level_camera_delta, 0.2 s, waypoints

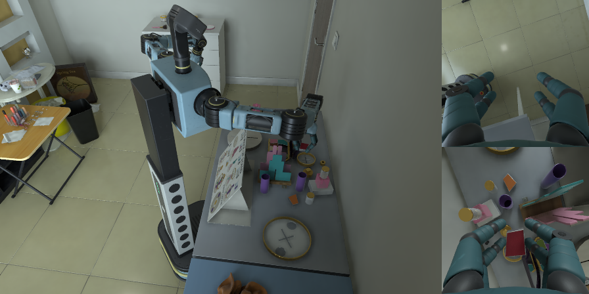R 349 938 1043, -11 96 -24, -90 0 43, 28, tips 19 -22 131, 19 22 131, -19 23 132, -19 -23 131. L -210 903 1759, -29 94 15, 46 1 89, 67, tips 19 42 131, 19 -42 131, -19 -41 131, -19 42 131. Base. Camera 1926, -2 66 75, 100 3 0

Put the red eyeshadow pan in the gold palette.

R489506533501522499501t500500500i500500501m500493499r500507499 L500500500500500500499t500500500i500500500m500500500r500500500 B500500500
